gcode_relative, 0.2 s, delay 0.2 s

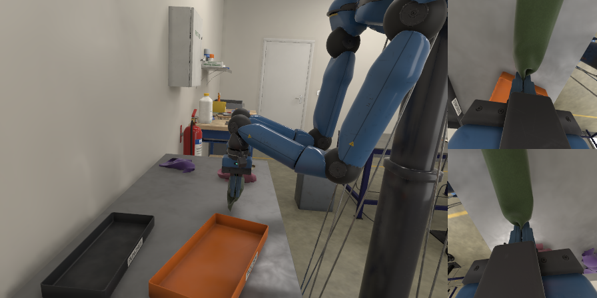R 431 -190 100, 0 0 -100, 100 -2 0, 7. L 435 11 100, 0 0 -100, -100 3 0, 6. Base. Camera 442 892 469, 4 -97 -24, -100 -6 5

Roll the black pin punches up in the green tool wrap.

T1 G91 G1 X18.9 Y-0.8 Z1.1 A0.0 B-0.3 C0.0 S4.3
T2 G91 G1 X18.8 Y-0.9 Z1.7 A-0.1 B-0.5 C0.0 S5.3
